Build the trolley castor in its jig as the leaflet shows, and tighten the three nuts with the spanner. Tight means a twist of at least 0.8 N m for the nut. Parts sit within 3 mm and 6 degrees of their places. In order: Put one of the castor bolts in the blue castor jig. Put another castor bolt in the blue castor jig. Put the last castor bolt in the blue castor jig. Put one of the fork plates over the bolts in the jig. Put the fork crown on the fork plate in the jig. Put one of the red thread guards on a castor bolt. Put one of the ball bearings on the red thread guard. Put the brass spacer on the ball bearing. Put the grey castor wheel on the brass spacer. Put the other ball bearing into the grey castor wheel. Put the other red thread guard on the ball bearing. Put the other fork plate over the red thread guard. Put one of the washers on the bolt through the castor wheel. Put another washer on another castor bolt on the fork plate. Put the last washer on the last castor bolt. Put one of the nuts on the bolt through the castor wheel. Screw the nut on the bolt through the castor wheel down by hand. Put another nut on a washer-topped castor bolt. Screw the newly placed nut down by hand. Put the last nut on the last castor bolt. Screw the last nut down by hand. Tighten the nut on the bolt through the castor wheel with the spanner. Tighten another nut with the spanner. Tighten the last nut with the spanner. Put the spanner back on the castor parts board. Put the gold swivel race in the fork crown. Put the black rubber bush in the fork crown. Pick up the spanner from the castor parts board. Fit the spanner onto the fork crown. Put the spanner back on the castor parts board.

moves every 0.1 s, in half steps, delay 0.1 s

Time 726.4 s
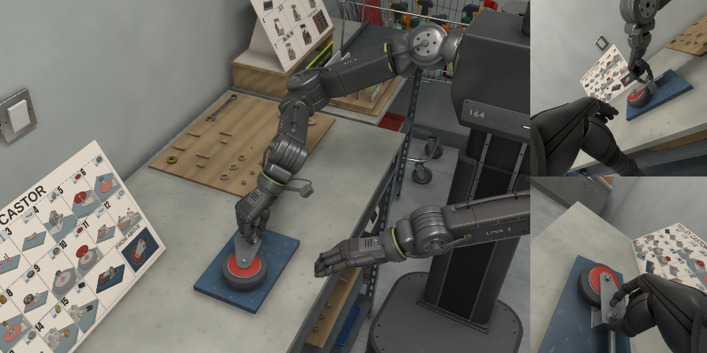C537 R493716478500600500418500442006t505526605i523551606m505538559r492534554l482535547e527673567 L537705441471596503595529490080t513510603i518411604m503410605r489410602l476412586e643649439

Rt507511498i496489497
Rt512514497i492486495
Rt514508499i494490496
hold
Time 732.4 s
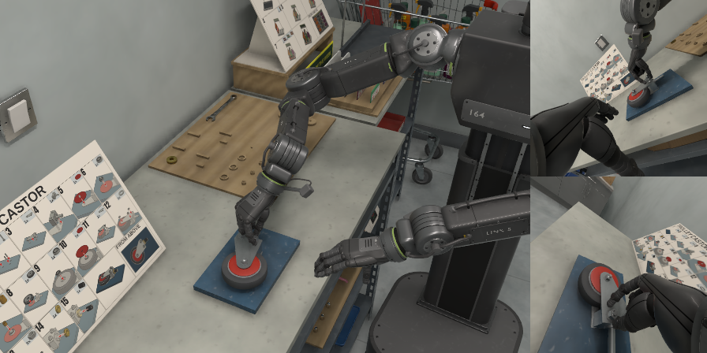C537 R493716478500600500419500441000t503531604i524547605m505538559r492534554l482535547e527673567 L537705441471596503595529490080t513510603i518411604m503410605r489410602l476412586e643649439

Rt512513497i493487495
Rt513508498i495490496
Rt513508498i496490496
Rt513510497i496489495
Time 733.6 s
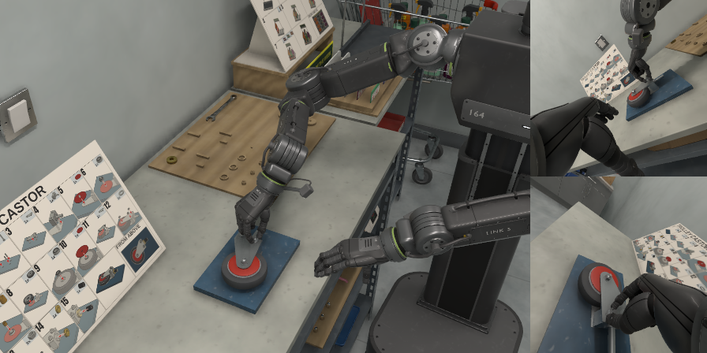C537 R493716479500600500419500441002t515529605i516549606m505538559r492534554l482535547e527673567 L537705441471596503595529490080t513510603i518411604m503410605r489410602l476412586e643649439

Rt500496500i498504500
Rt495498500i504503500
Rt489502500i509499500
Rt488506500i511495500
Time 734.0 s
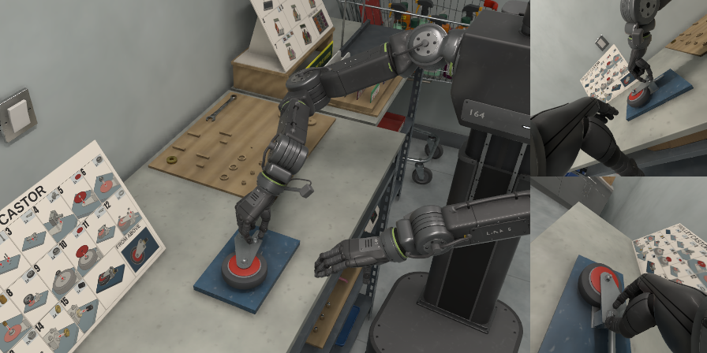C537 R493716478500600500419500441008t512524605i516553606m505538559r492534554l482535547e527673567 L537705441471596503595529490080t513510603i518411604m503410605r489410602l476412586e643649439

Rt492507500i507493500
Rt501509499i500491498
Rt509512498i494487496
Rt513514497i493486494
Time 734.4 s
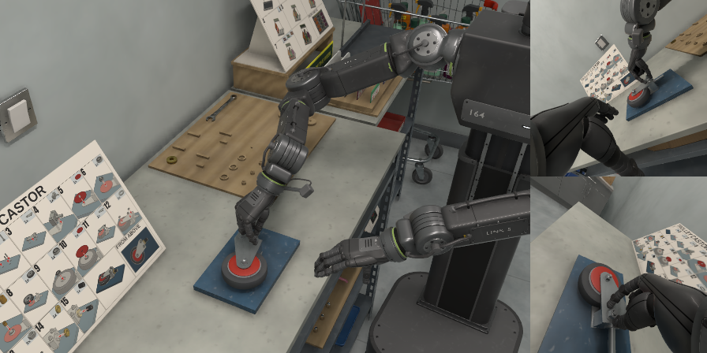C537 R493716478500600500419500441000t504532604i523545605m505538559r492534554l482535547e527673567 L537705441471596503595529490080t513510603i518411604m503410605r489410602l476412586e643649439

Rt514508498i495490496
Rt513508498
Rt512509497i494489495
Rt511512496i494488494
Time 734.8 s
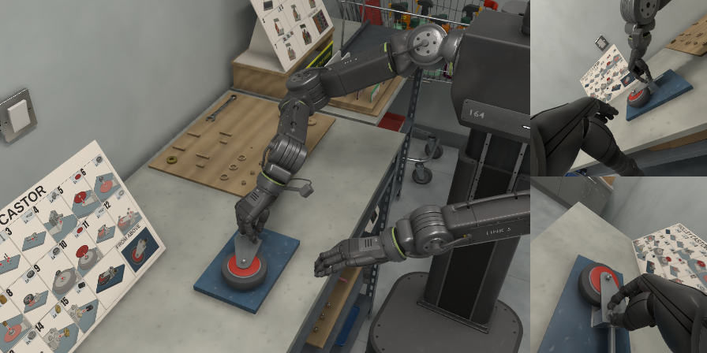C537 R493716478500600500419500441000t507531605i522545605m505538559r492534554l482535547e527673567 L537705441471596503595529490080t513510603i518411604m503410605r489410602l476412586e643649439

Rt511514494
Ri497487493
Rt510517493
Rt508518493
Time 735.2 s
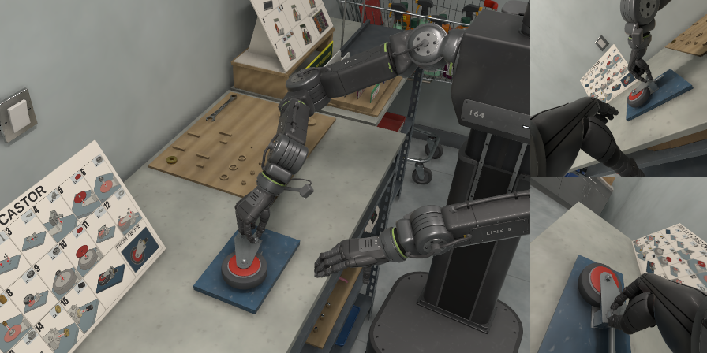C537 R493716478500600500419500441002t511528605i516547605m505538559r492534554l482535547e527673567 L537705441471596503595529490080t513510603i518411604m503410605r489410602l476412586e643649439

hold
Rt502500499i497502500
Rt503497500i497505500
Rt502496500
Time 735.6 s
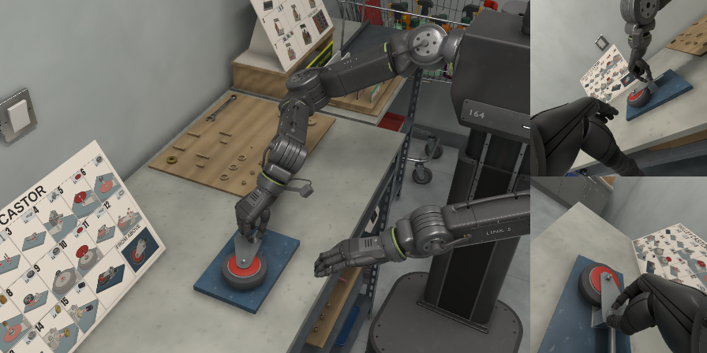C537 R493716478500600500419500441004t514527605i514550606m505538559r492534554l482535547e527673567 L537705441471596503595529490080t513510603i518411604m503410605r489410602l476412586e643649439

Rt498497500i502503500
Rt492500500i508500500
Rt488504500i511496500
Rt489507500i509494500
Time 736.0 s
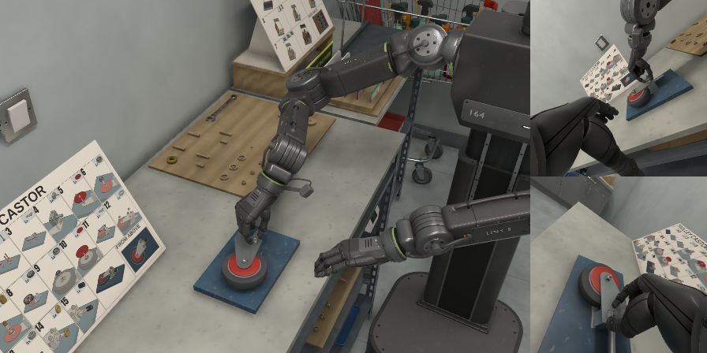C537 R493716478500600500419500441008t510525605i519553606m505538559r492534554l482535547e527673567 L537705441471596503595529490080t513510603i518411604m503410605r489410602l476412586e643649439

Rt497508499i503493499
Rt506511498i496489497
Rt512513497i492486495
Rt514508498i494490496
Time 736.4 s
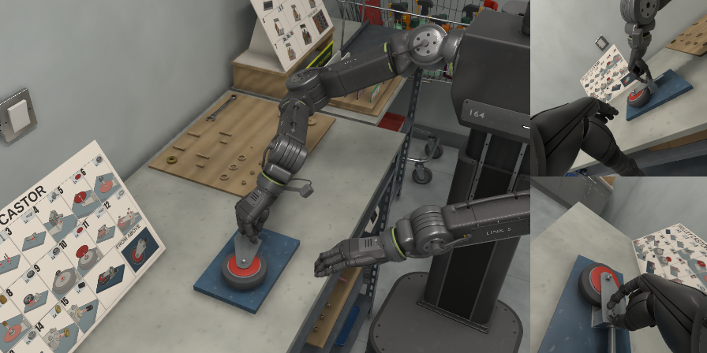C537 R493716478500600500419500441000t505533604i523544605m505538559r492534554l482535547e527673567 L537705441471596503595529490080t513510603i518411604m503410605r489410602l476412586e643649439

hold
Rt513509498i497490496
Rt511512496i496489495
Rt511514495i496488494
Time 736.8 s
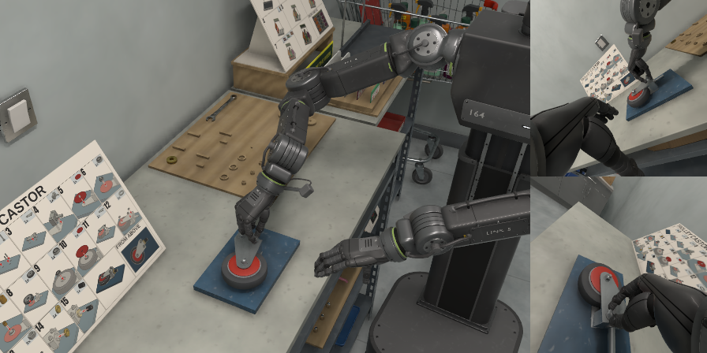C537 R493716478500600500419500441000t509530605i521546606m505538559r492534554l482535547e527673567 L537705441471596503595529490080t513510603i518411604m503410605r489410602l476412586e643649439

Rt510515494
Rt509517493i498486493
Ri498485493
Rt507518493
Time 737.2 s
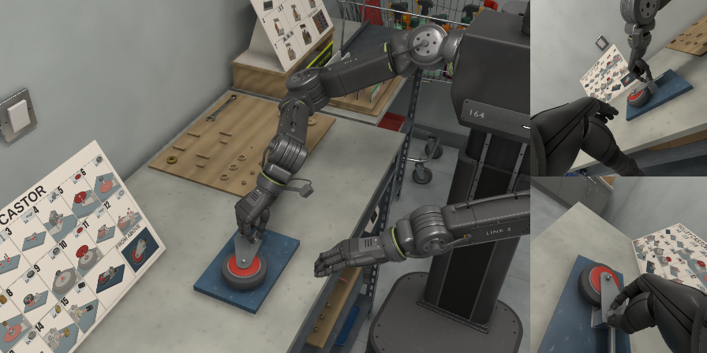C537 R493716478500600500419500441002t512529605i516548605m505538559r492534554l482535547e527673567 L537705441471596503595529490080t513510603i518411604m503410605r489410602l476412586e643649439

Rt503501499i499501500
Rt501498499i500504500
Rt500496499i499505500
Rt498497500i501503500
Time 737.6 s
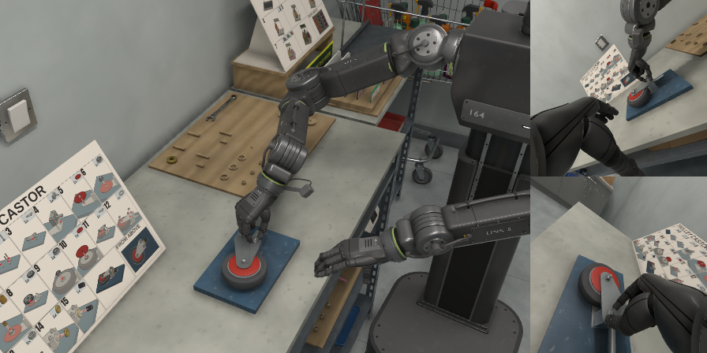C537 R493716478500600500419500441005t516526604i513551605m505538559r492534554l482535547e527673567 L537705441471596503595529490080t513510603i518411604m503410605r489410602l476412586e643649439

Rt493499500i505501500
Rt489503500i510498500
Rt489506500i511495500
Rt494507500i506494500
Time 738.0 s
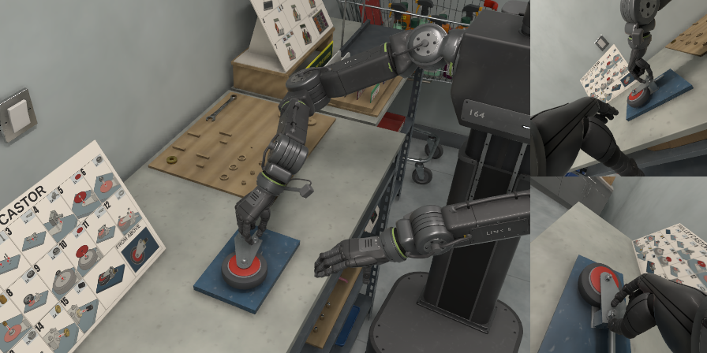C537 R493716478500600500419500441006t507526604i521552605m505538559r492534554l482535547e527673567 L537705441471596503595529490080t513510603i518411604m503410605r489410602l476412586e643649439

Rt503510499i499491498
Rt510513498i493486496
Rt512514497i492486495
Rt513508498i495490496
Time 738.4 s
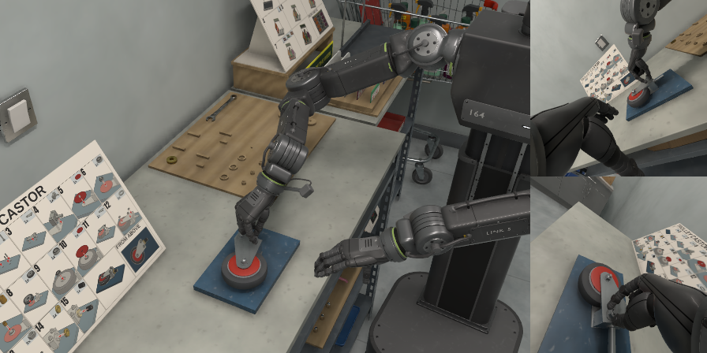C537 R493716478500600500419500441000t505533604i522545605m505538559r492534554l482535547e527673567 L537705441471596503595529490080t513510603i518411604m503410605r489410602l476412586e643649439

R503500500t513509498i497491496
Rt513512496
Rt511514495i497488494
Rt510515494i497486493
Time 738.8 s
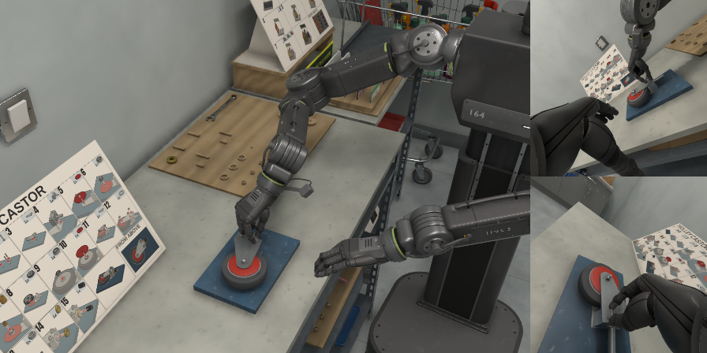C537 R493716478500600500419500441000t510530605i520547606m505538559r492534554l482535547e527673567 L537705441471596503595529490080t513510603i518411604m503410605r489410602l476412586e643649439

Rt509516494i497485493
Rt509517493
hold
hold
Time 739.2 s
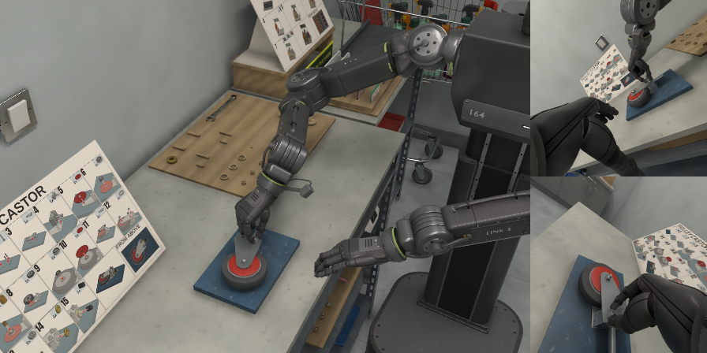C537 R493716478500600500419500441001t511529605i517548606m505538559r492534554l482535547e527673567 L537705441471596503595529490080t513510603i518411604m503410605r489410602l476412586e643649439

Rt504499500i496503500
Rt505496500i496506500
Rt503496500
Rt497498499i503503499
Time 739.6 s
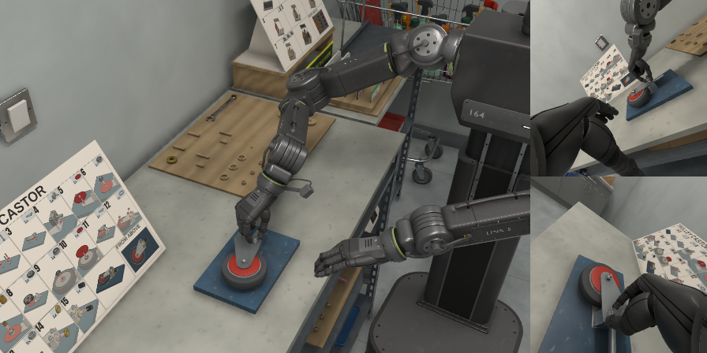C537 R493717478500600500419500441006t515526605i513552606m505538559r492534554l482535547e527673567 L537705441471596503595529490080t513510603i518411604m503410605r489410602l476412586e643649439

Rt490501500i508499500
Rt488505500i511495500
Rt491507500i508493500
Rt499509499i502492499
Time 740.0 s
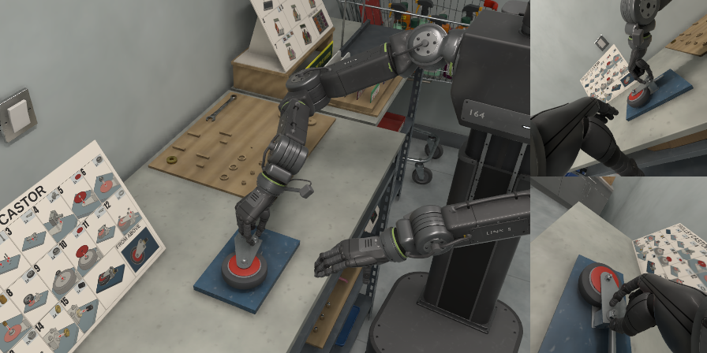C537 R493717478500600500419500441005t504527605i523550606m505538559r492534554l482535547e527673567 L537705441471596503595529490080t513510603i518411604m503410605r489410602l476412586e643649439

Rt508512498i495489497
Rt512514497i492486495
Rt513508498i494490496
Ri496491496
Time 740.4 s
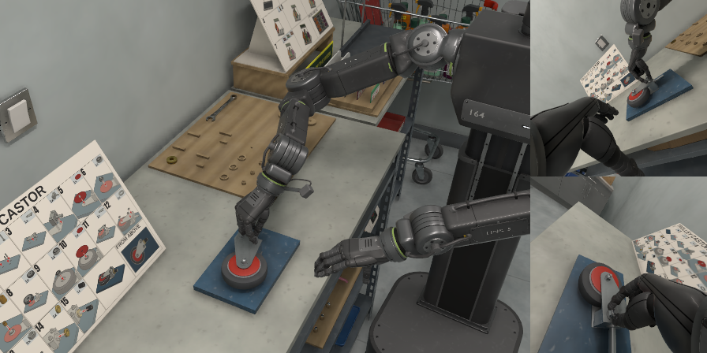C537 R493717478500600500419500441000t505533604i521545605m505538559r492534554l482535547e527673567 L537705441471596503595529490080t513510603i518411604m503410605r489410602l476412586e643649439

Rt513510497
Rt512513496i497489495
Rt511514495i496487494
Rt510515494i496486493
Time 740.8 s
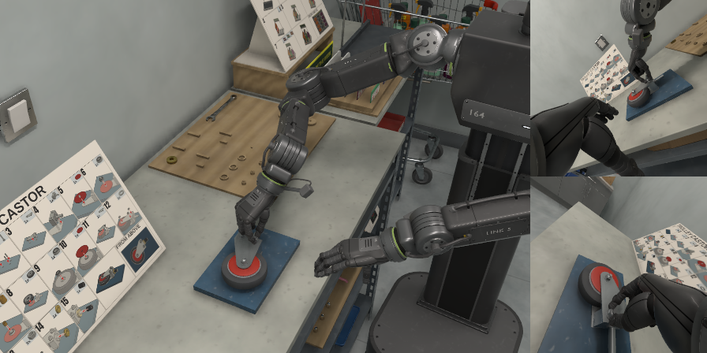C537 R493717478500600500419500441000t509530605i520547606m505538559r492534554l482535547e527673567 L537705441471596503595529490080t513510603i518411604m503410605r489410602l476412586e643649439

Rt509516493
Rt508518493
hold
Rt503500499i497501500
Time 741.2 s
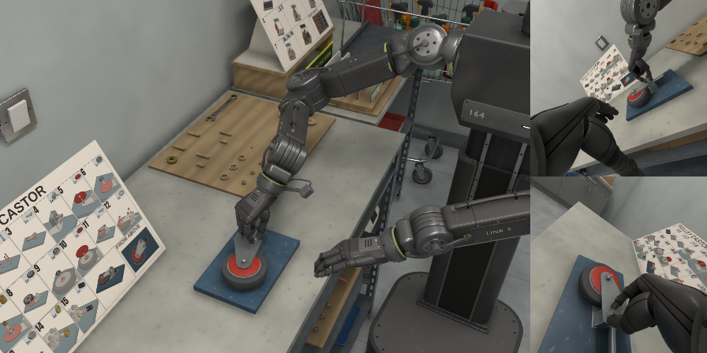C537 R493717478500600500419500441002t513528605i516548606m505538559r492534554l482535547e527673567 L537705441471596503595529490080t513510603i518411604m503410605r489410602l476412586e643649439

Rt503497499i497504500
Rt503496500i497505500
Rt499498500i501504500
Rt492500500i506501500
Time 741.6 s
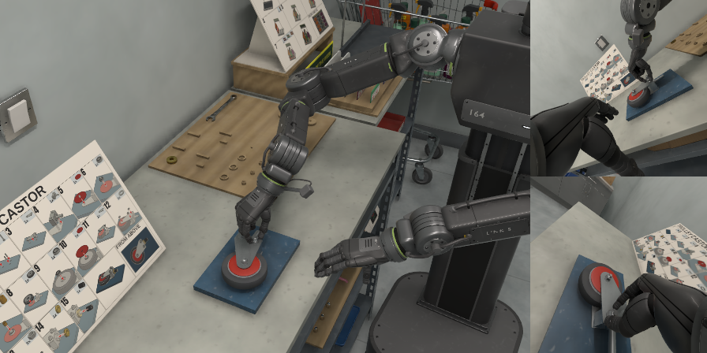C537 R493717478500600500419500441007t516525605i513552606m505538559r492534554l482535547e527673567 L537705441471596503595529490080t513510603i518411604m503410605r489410602l476412586e643649439

Rt488504500i510497500
Rt489506500i510494500
Rt496507499i505493499
Rt504510499i497490498
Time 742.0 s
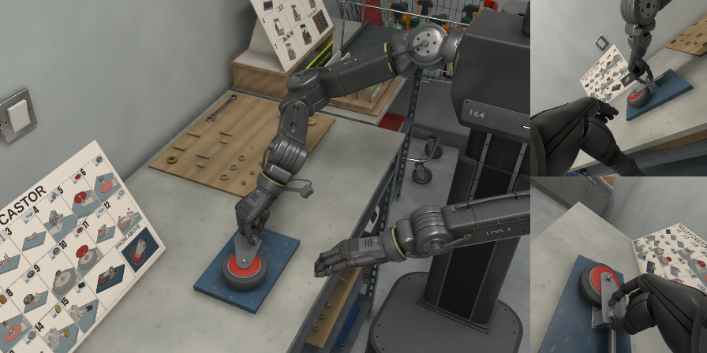C537 R493717478500600500419500441003t503528605i525549606m505538559r492534554l482535547e527673567 L537705441471596503595529490080t513510603i518411604m503410605r489410602l476412586e643649439

Rt511513497i493486495
Rt512513497i493486495
Rt513508498i495491496
Rt513508498i495490495
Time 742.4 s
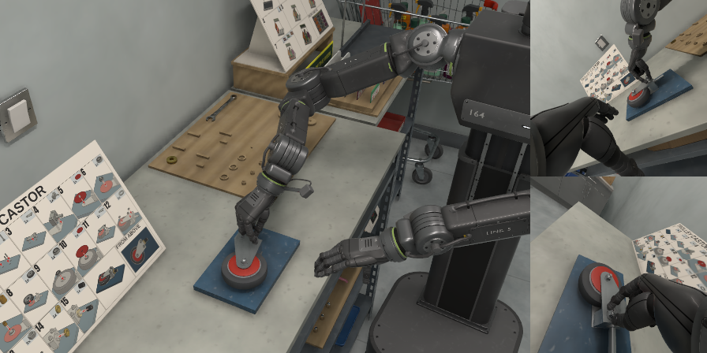C537 R493717478500600500419500441000t505533604i522544605m505538559r492534554l482535547e527673567 L537705441471596503595529490080t513510603i518411604m503410605r489410602l476412586e643649439

Rt513510496i495489494
Rt512513495
Rt510515494i496487493
Rt509517493
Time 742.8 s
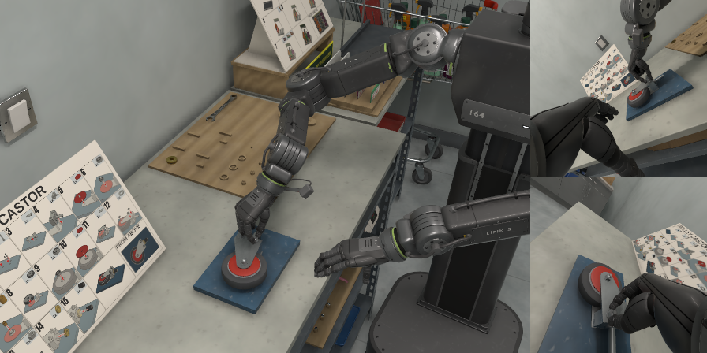C537 R493717478500600500419500441001t511528605i518547606m505538559r492534554l482535547e527673567 L537705441471596503595529490080t513510603i518411604m503410605r489410602l476412586e643649439

hold
Rt506518493
hold
Rt500499499i498502500
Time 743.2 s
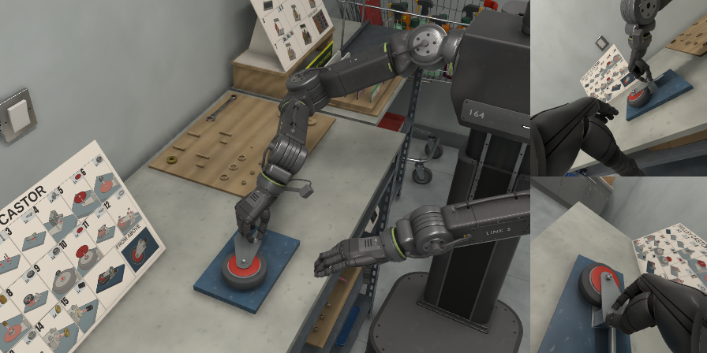C537 R493717478500600500419500441002t515528605i514548605m505538559r492534554l482535547e527673567 L537705441471596503595529490080t513510603i518411604m503410605r489410602l476412586e643649439

Rt500496499i498505500
Rt499496500i499505500
Rt495498500i505503500
Rt490502500i510499500
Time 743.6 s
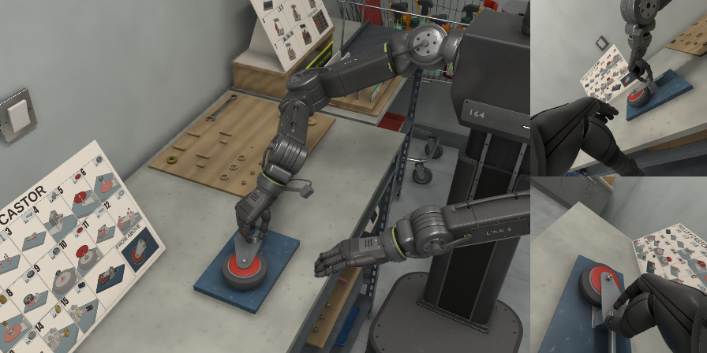C537 R493717478500600500419500441008t515525604i513553605m505538559r492534554l482535547e527673567 L537705441471596503595529490080t513510603i518411604m503410605r489410602l476412586e643649439

Rt488506500i511495500
Rt492507500i507493500
Rt501509500i500491499
Rt509512498i494487496
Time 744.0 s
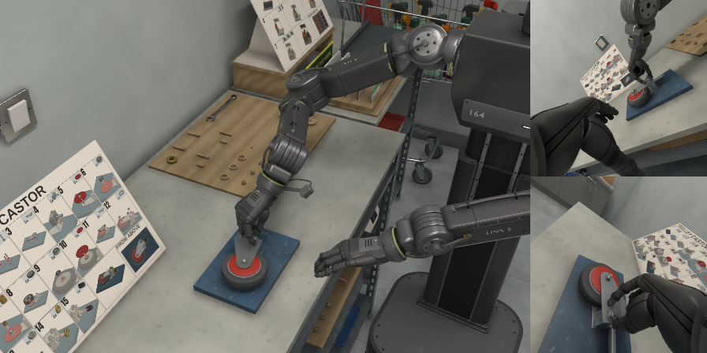C537 R493717478500600500419500441000t503530605i525548606m505538559r492534554l482535547e527673567 L537705441471596503595529490080t513510603i518411604m503410605r489410602l476412586e643649439

Rt512514497i492485494
Rt513508498i494490496
Ri496491496
Ri497491496
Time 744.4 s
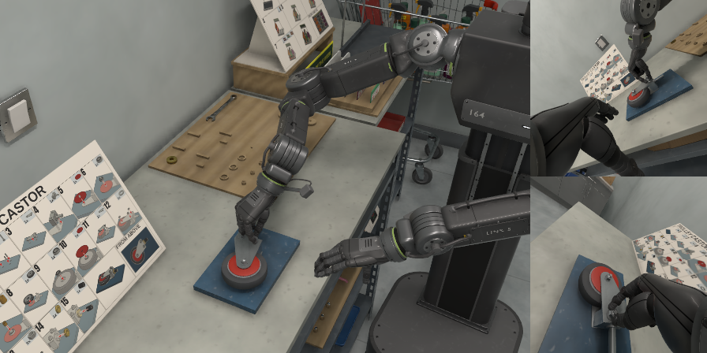C537 R493717478500600500419500441000t506531605i520545606m505538559r492534554l482535547e527673567 L537705441471596503595529490080t513510603i518411604m503410605r489410602l476412586e643649439

hold
Rt511511497
Ri497489495
Rt509512496
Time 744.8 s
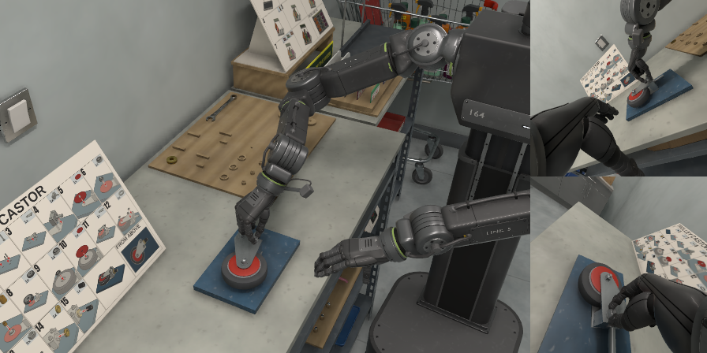C537 R493717478500600500419500441000t510529606i520547606m505538559r492534554l482535547e527673567 L537705441471596503595529490080t513510603i518411604m503410605r489410602l476412586e643649439

Rt509513496
hold
Rt504515495i497487494
Rt499507497i500495497
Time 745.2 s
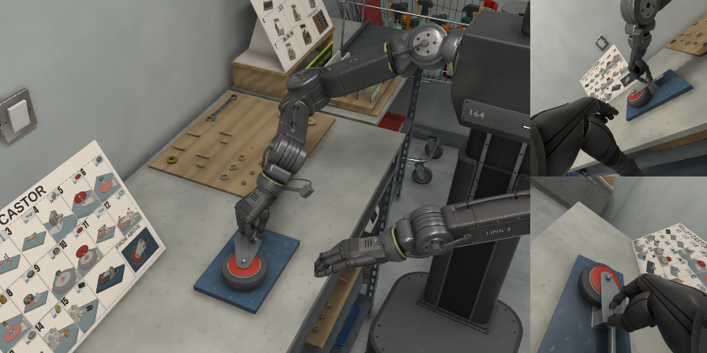C537 R493717478500600500419500441001t511529605i520547606m505538559r492534554l482535547e527673567 L537705441471596503595529490080t513510603i518411604m503410605r489410602l476412586e643649439

Rt495500499i503502500
Rt496498499i503504500
Rt499497500i500504500
Rt503497500i497504500
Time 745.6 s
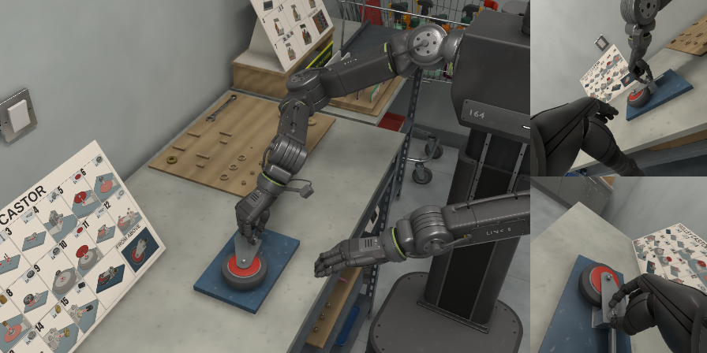C537 R493717478500600500419500441003t506528604i522550605m505538559r492534554l482535547e527673567 L537705441471596503595529490080t513510603i518411604m503410605r489410602l476412586e643649439

Rt506497500i495503500
Rt501500500i499500500
Rt500501500i499500500m500500501
Rt503500500i496501500m500499503r500500501l500499502
Rt504499500i495502500m500499503r500500502
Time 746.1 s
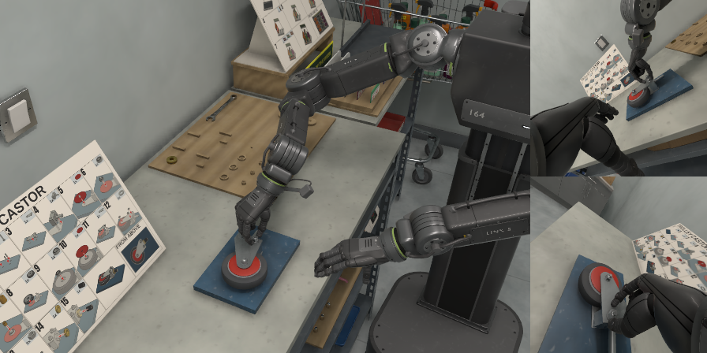C537 R493717478500600500419500441007t509525605i519552605m505538559r492534554l482535547e527673567 L537705441471596503595529490080t513510603i518411604m503410605r489410602l476412586e643649439

Rl501499502
Rt501505500i498498500
Ri499496500
Rt500501500
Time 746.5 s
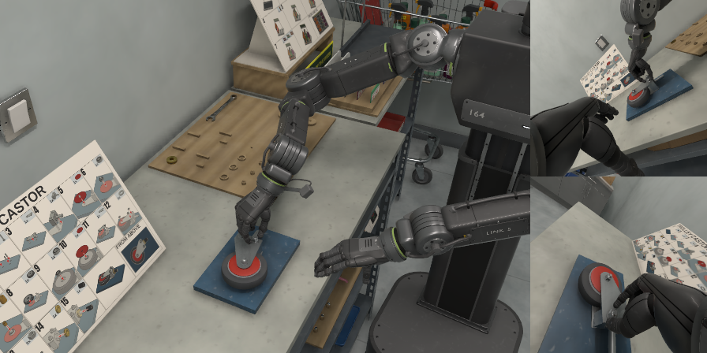C537 R493717478500600500419500441007t512525605i514554605m505537562r492534556l482533550e527673567 L537705441471596503595529490080t513510603i518411604m503410605r489410602l476412586e643649439

Ri500495500
Rt501507498i501495498r500500499
Rt502514496i502492497m500500498r500500498l500500498
Rt502518494i502489495m500500497r500500497
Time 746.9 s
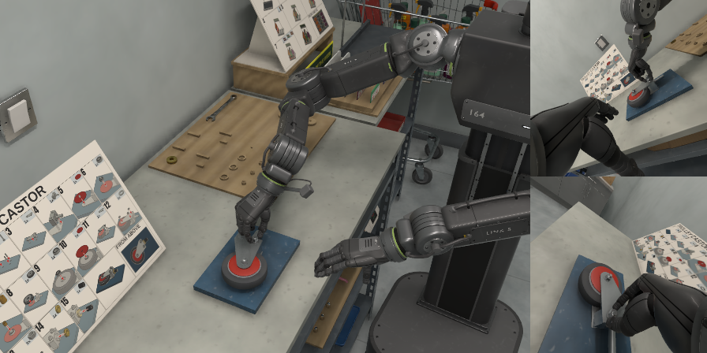C537 R493717478500600500419500441005t512526605i513550605m505537562r492534556l483533550e527673567 L537705441471596503595529490080t513510603i518411604m503410605r489410602l476412586e643649439

Rt502512497i501493498l500500498
Rt501507498i500495498m500500497r500500498l500500498
Rr500500498
Rm500500497r500500498l500500498
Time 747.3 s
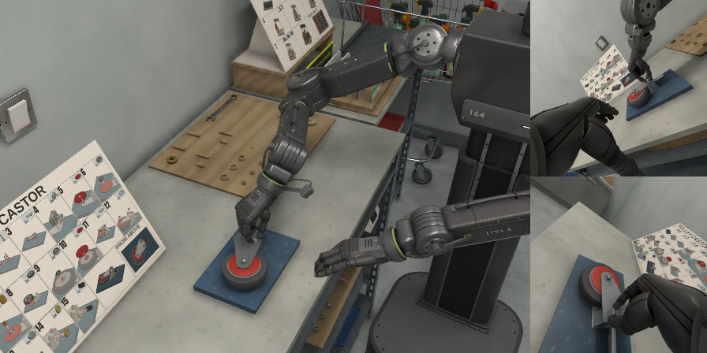C537 R493717478500600500419500441002t512529604i513551605m505537559r492534553l482533547e527673567 L537705441471596503595529490080t513510603i518411604m503410605r489410602l476412586e643649439

Rt501508498i501494498r500500498
Rm500500498r500500498l500501498
Ri501493498m500500498r500501498
Rt502509497
Rr500501499l500501499
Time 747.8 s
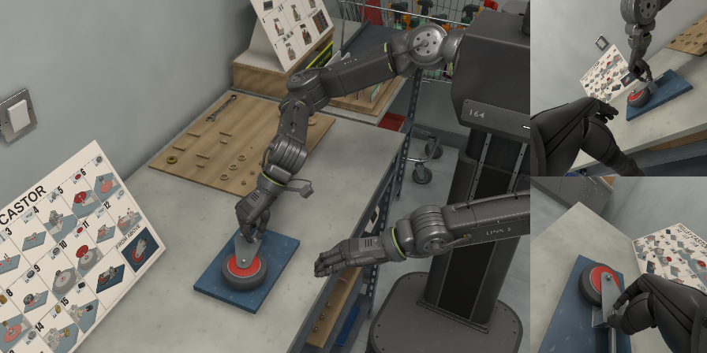C537 R493717478500600500419500441003t512528605i513551605m506537555r492534549l482534544e527673567 L537705441471596503595529490080t513510603i518411604m503410605r489410602l476412586e643649439

Ri501492498m500501499r500501499
hold
Rt501509497m500501499r499501499l500500499
Rt501510497i502491497r499501499
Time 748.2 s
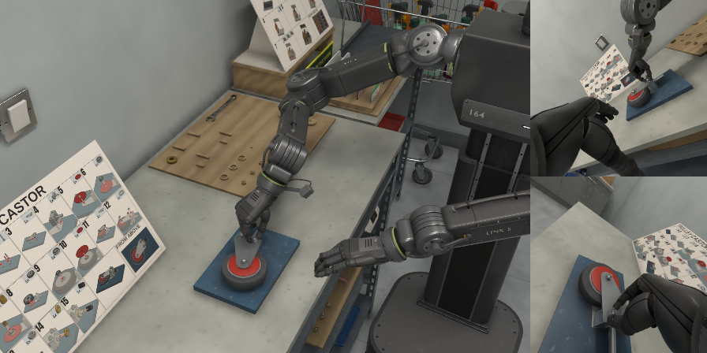C537 R493717478500600500419500441003t513529604i513551605m506538553r491536548l482535543e527673567 L537705441471596503595529490080t513510603i518411604m503410605r489410602l476412586e643649439

Rm500500499
hold
Rt501511497i501491497
Rr500500499
Ri501490497
hold
Rt501512496i501489496
Ri502488496m500500501r500500501
Rt500498500i501502500m500500502l500500501
Rt500495500i501505500r500499502l500499502
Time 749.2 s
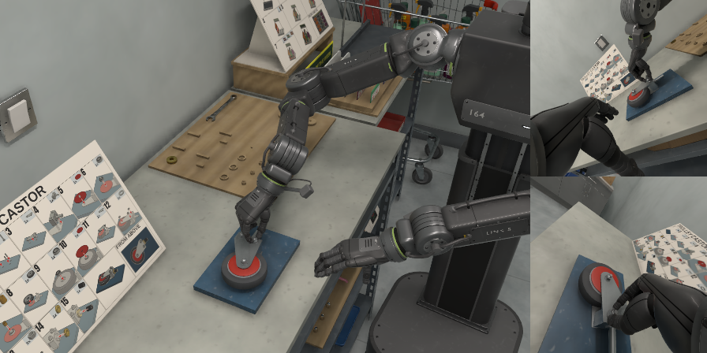C537 R493717478500600500419500441002t512529604i513550605m506538553r491536547l482535543e527673567 L537705441471596503595529490080t513510603i518411604m503410605r489410602l476412586e643649439

Rt496496500i503504500m500500502
Rt492500500i507501500m500500502r500500502
Rt490504500i509497500l501500501
Rt492506500i508495500l501500501
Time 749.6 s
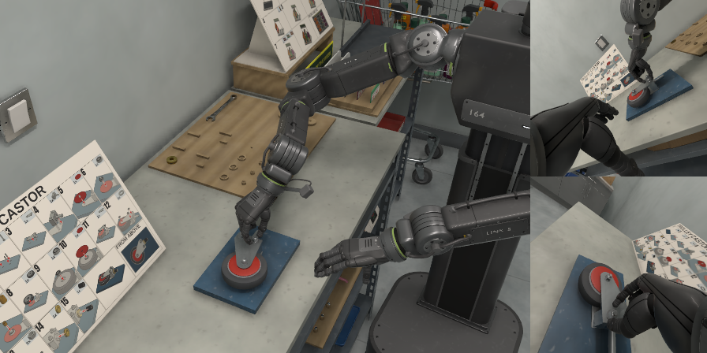C537 R493717478500600500419500441008t508525605i517554605m506538555r491535549l481534544e527673567 L537705441471596503595529490080t513510603i518411604m503410605r489410602l476412586e643649439

Rt499508499i502493499m500500501r500500501
Rt507512498i496489497l500500501
Rt512514497i493485495m500500501
Rt514509499i495490497r500499501l500500501
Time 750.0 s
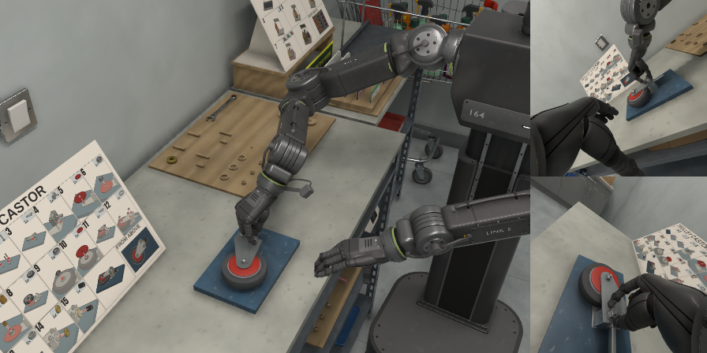C537 R493717478500600500419500441000t503533604i523546604m506538557r491535551l482534546e527673567 L537705441471596503595529490080t513510603i518411604m503410605r489410602l476412586e643649439

Rm500500501
Rt512509498i496490496
Rt511512496i496489495
Rt510513495
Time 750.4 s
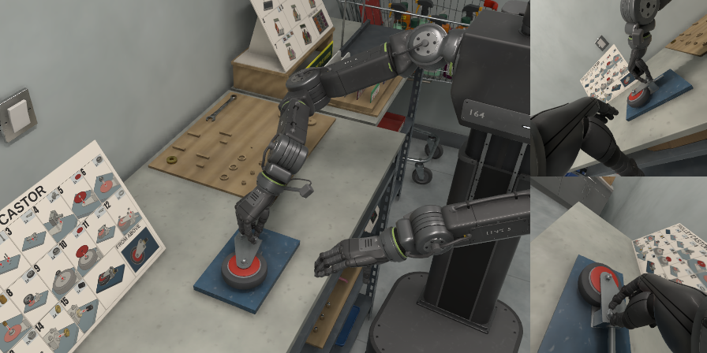C537 R493716478500600500419500441000t508531605i520547606m506538558r491534552l482534546e527673567 L537705441471596503595529490080t513510603i518411604m503410605r489410602l476412586e643649439

Rt510515494i498487494
hold
Rt508517493i499486494
hold
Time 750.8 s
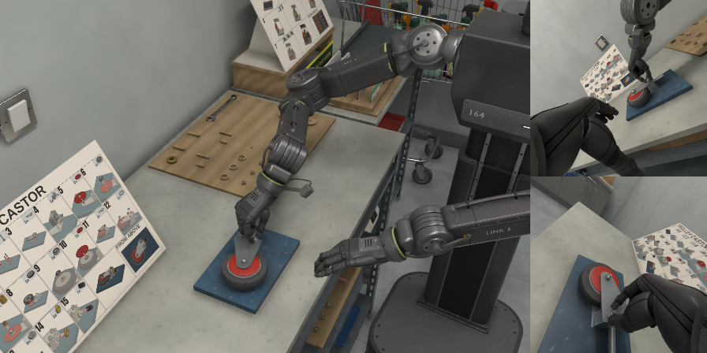C537 R493717478500600500419500441001t511529605i516548606m506538558r491534552l482534546e527673567 L537705441471596503595529490080t513510603i518411604m503410605r489410602l476412586e643649439

Rt501500499i497502500
Rt500497500i498505500
Rt500496500i499506500
Rt499497500i502504500
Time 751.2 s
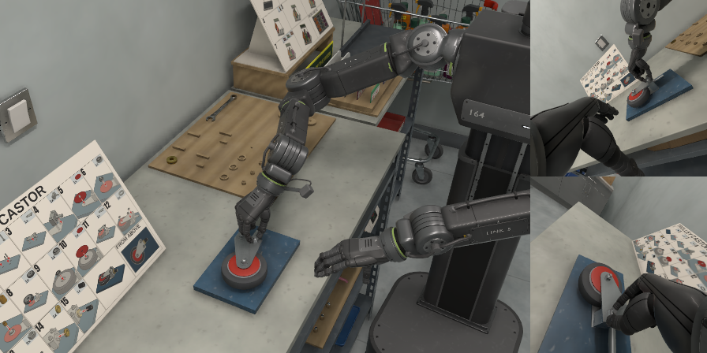C537 R493717478500600500419500441005t513527605i513551606m506538558r491534552l482534546e527673567 L537705441471596503595529490080t513510603i518411604m503410605r489410602l476412586e643649439

Rt494500500i506501500
Rt490503500i510497500
Rt489506500i509495500
Rt495507499i505494499
